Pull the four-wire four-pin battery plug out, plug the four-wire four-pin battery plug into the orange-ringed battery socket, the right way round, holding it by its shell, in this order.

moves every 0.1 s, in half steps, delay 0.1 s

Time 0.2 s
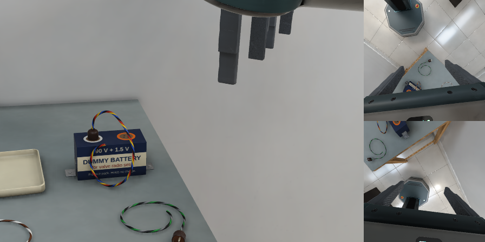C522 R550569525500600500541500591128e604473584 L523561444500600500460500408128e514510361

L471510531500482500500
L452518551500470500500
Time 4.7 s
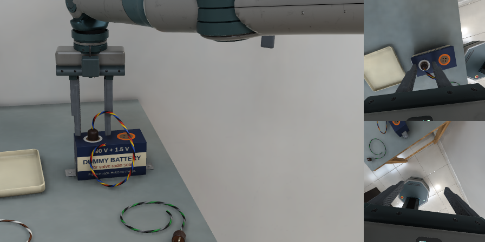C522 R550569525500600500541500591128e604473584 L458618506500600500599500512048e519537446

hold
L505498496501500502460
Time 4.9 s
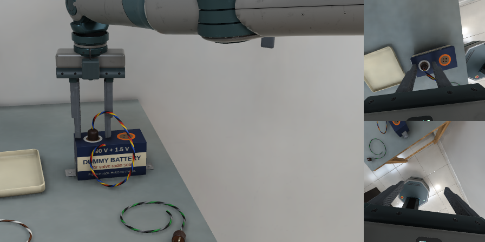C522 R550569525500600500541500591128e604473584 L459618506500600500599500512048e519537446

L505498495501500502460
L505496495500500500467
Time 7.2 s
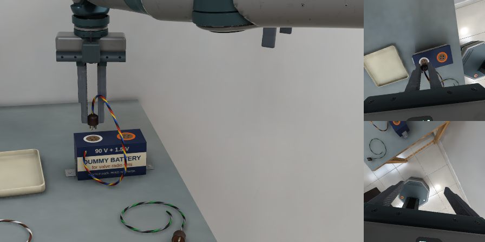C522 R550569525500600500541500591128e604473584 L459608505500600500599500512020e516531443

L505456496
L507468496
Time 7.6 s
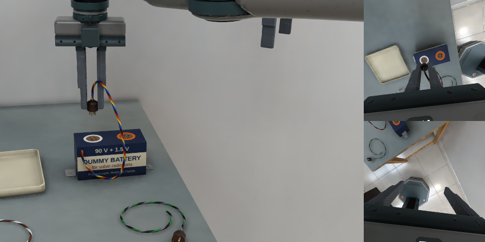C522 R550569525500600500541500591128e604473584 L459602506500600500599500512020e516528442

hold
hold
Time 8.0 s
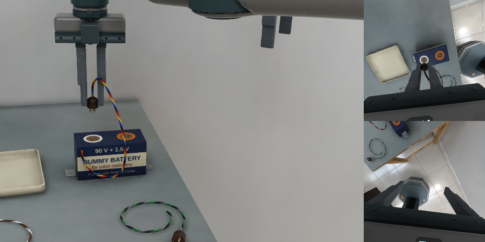C522 R550569525500600500541500591128e604473584 L459601506500600500599500512020e516528442

hold
L503498497
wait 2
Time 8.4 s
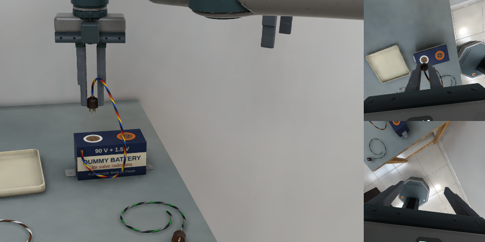C522 R550569525500600500541500591128e604473584 L459601506500600500599500512020e516528442

hold
L505498496501492502500
L508498498500482500500
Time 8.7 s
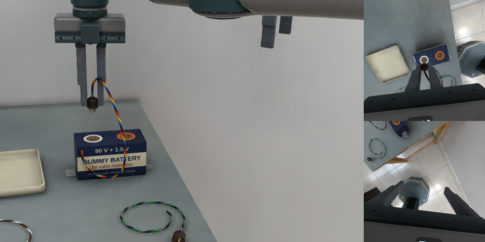C522 R550569525500600500541500591128e604473584 L459601506500600500599500512020e516528442

L510498497500462500500
L516498500500442500500
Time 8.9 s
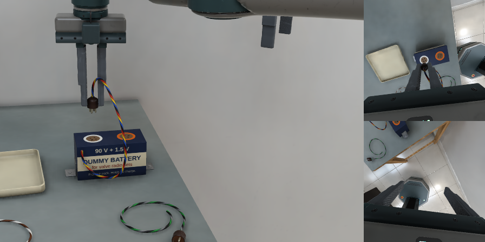C522 R550569525500600500541500591128e604473584 L459601506500600500598500518020e516528442

L523498502500420500500
L528498503500404500500
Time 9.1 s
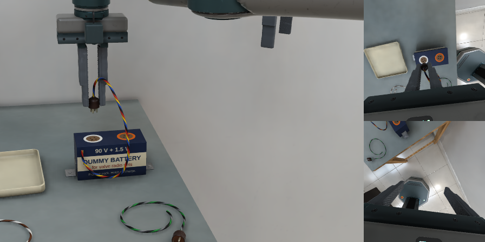C522 R550569525500600500541500591128e604473584 L459601506500600500596500529020e515528441

L532498503502392499500
L537498504502386499500
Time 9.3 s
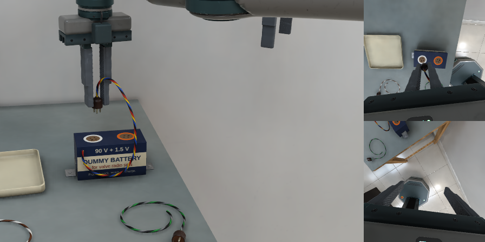C522 R550569525500600500541500591128e604473584 L462601507500600500582500558020e514528439

L539496506500382500500
L540496508499382498500
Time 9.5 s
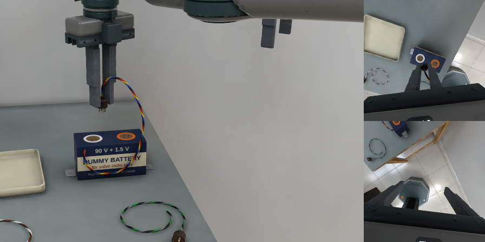C522 R550569525500600500541500591128e604473584 L464601507500600500560500580020e513529436

L540498508499382498500
L537500506500382500500
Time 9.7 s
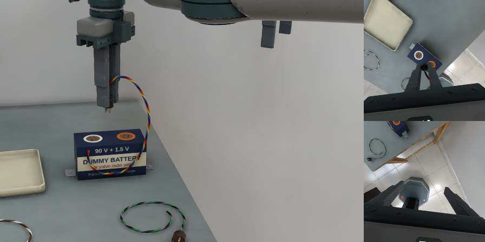C522 R550569525500600500541500591128e604473584 L467601508500600500538500592020e513529436

L535504505500382500500
L533510505500382500500
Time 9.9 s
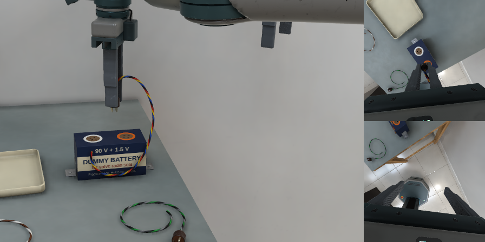C522 R550569525500600500541500591128e604473584 L469601508500600500507500600020e513529434

L530518504499382498500
L526526503499382498500
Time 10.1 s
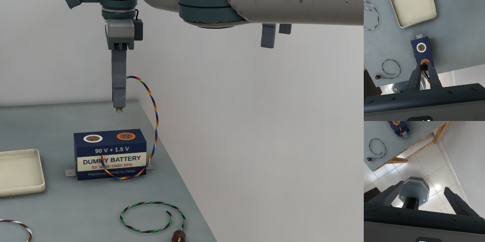C522 R550569525500600500541500591128e604473584 L472602509500600500475500597020e512530433

L519534503500382500500
L513540501500388500500
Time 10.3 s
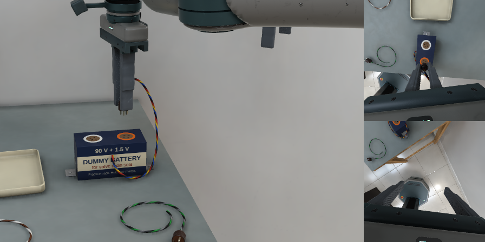C522 R550569525500600500541500591128e604473584 L474604509500600500445500584020e513531433

L508542500500410500500
L506542498500436500500
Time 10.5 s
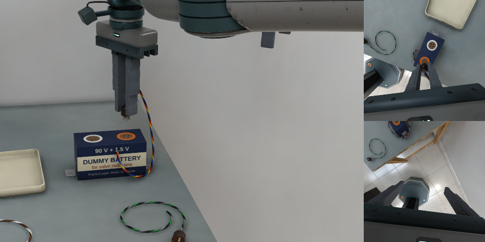C522 R550569525500600500541500591128e604473584 L475607510500600500422500562020e513533433

L503536497500464500500
L503528497
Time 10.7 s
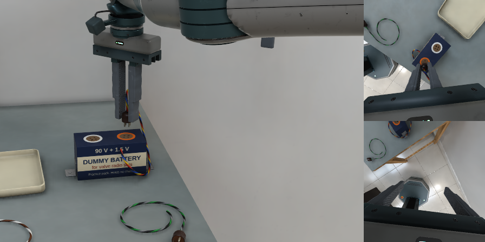C522 R550569525500600500541500591128e604473584 L475611510500600500409500542020e513536433

hold
L504508499
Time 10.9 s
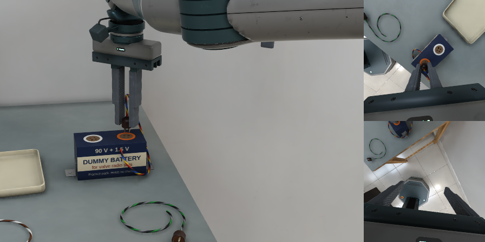C522 R550569525500600500541500591128e604473584 L475613510500600500408500538020e513537433

hold
hold
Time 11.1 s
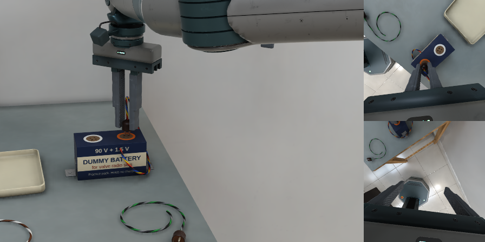C522 R550569525500600500541500591128e604473584 L475614510500600500407500538020e514537433

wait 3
L501498498500498500500
L500498500
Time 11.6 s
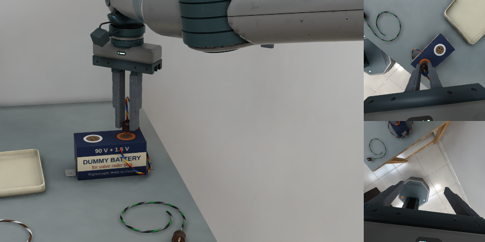C522 R550569525500600500541500591128e604473584 L475615510500600500407500538020e514538434

hold
hold
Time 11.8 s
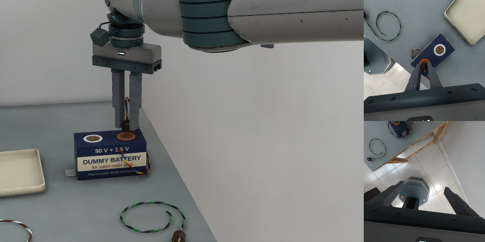C522 R550569525500600500541500591128e604473584 L475615510500600500407500537020e514538434

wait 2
L501498496
L499498496
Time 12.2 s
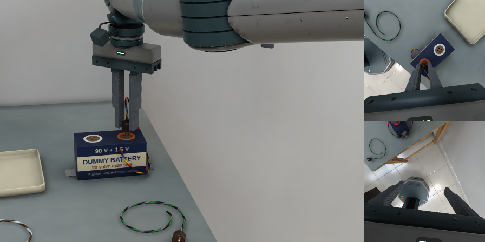C522 R550569525500600500541500591128e604473584 L475615510500600500407500537020e514538434

L499500496
L499502498
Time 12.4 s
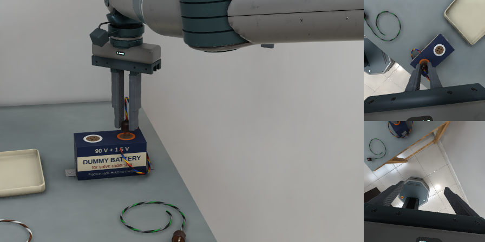C522 R550569525500600500541500591128e604473584 L475615510500600500407500537020e514538434

L501504498
L501506498
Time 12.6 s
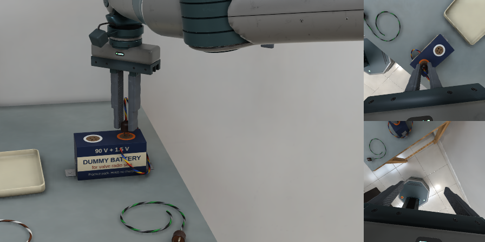C522 R550569525500600500541500591128e604473584 L475615510500600500407500537020e514538435

L503508497
L503508497
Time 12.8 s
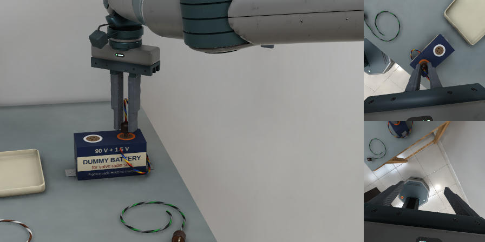C522 R550569525500600500541500591128e604473584 L475616510500600500407500537020e514538434

L501506498501500502500
L502504499
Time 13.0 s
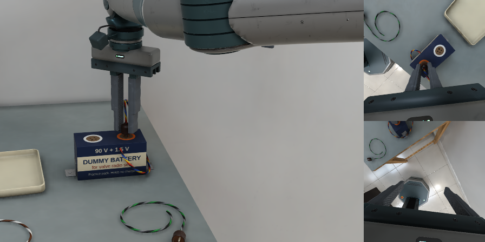C522 R550569525500600500541500591128e604473584 L475616510500600500407500537020e514538435

hold
hold
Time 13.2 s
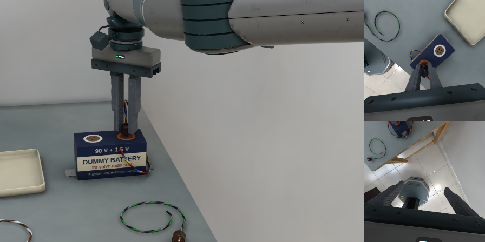C522 R550569525500600500541500591128e604473584 L475616510500600500407500537020e514538434

L501508498
L501514498
L501518498
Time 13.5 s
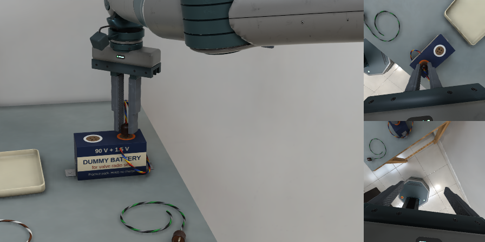C522 R550569525500600500541500591128e604473584 L475617510500600500407500537020e514538435

L501520498
L501522498
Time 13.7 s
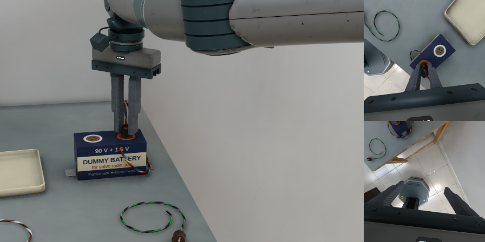C522 R550569525500600500541500591128e604473584 L475617510500600500407500537020e514539435

R499500498
L501520498
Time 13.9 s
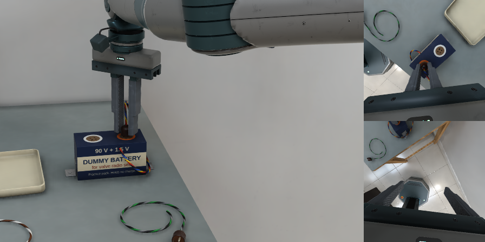C522 R550569525500600500541500591128e604473584 L475617510499600500407499537020e514539435

hold
L501508498
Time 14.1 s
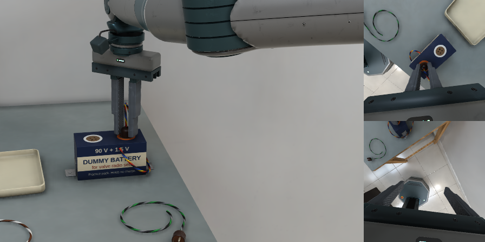C522 R550569525500600500541500591128e604473584 L475618510499600500407499537020e514540435

L501502498
L501498498
L501494498
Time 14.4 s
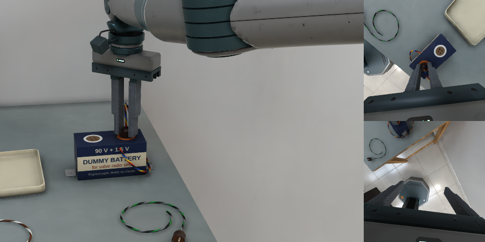C522 R550569525500600500541500591128e604473584 L475618510499600500407499537020e514540435

hold
hold
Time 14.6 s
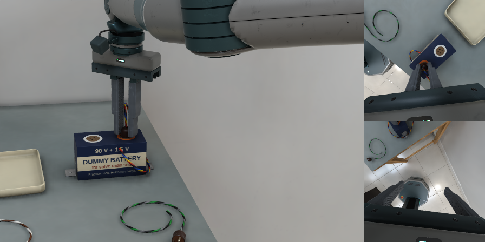C522 R550570525500600500541500591128e604473584 L475618510500600500407500537020e514539434

L501496498500500500527
hold
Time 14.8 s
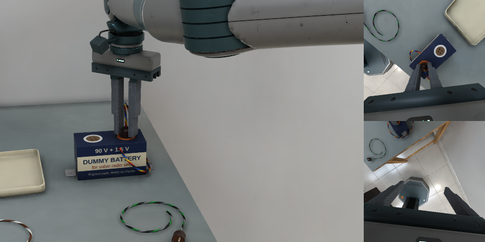C522 R550569525500600500541500591128e604473584 L475618510500600500407500537020e514539434

L502498499
L502496499
L501490498
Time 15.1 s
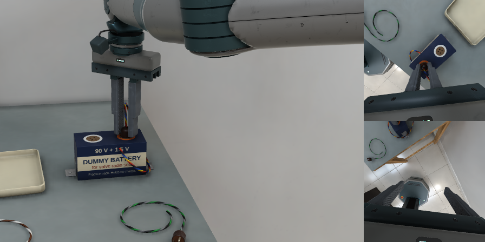C522 R550569525500600500541500591128e604473584 L475618510500600500407500537044e514539435

L503480497
L503462497
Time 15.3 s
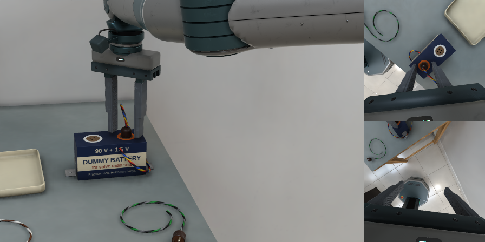C522 R550569525500600500541500591128e604473584 L475618510500600500407500537047e514539435

L503442497
L501418498
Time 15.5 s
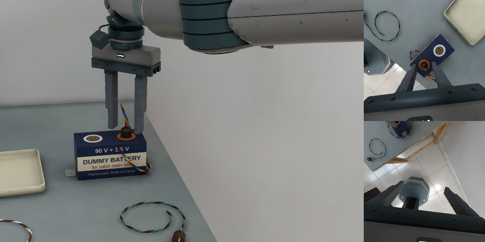C522 R550569525500600500541500591128e604473584 L475613510500600500407499537047e513537434

L503404497
L504404499
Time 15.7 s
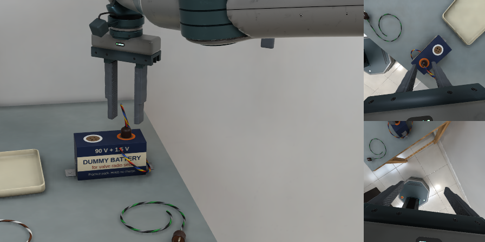C522 R550569525500600500541500591128e604473584 L475608510499600500407499537047e513535433

L503414497
L503432497
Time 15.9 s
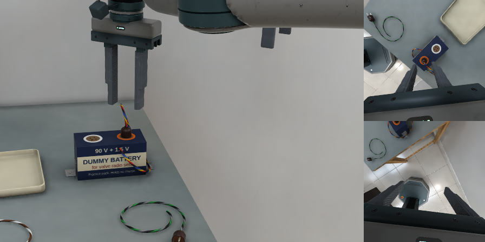C522 R550569525500600500541500591128e604473584 L475599510499600500407499537047e512529433

L501452498
L501472498
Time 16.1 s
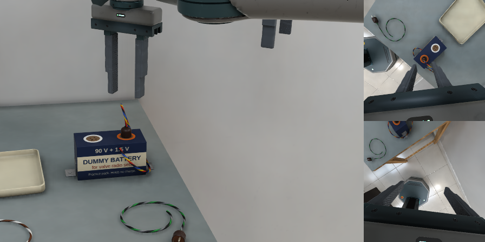C522 R550569525500600500541500591128e604473584 L475595510500600500407499537047e512527432

hold
hold
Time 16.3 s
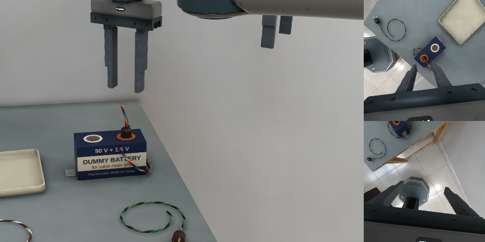C522 R550569525500600500541500591128e604473584 L475593510500600500407500537047e512526432

hold
hold
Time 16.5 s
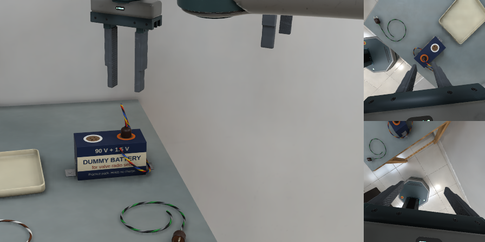C522 R550569525500600500541500591128e604473584 L475593510500600500407500537047e512526433

hold
hold
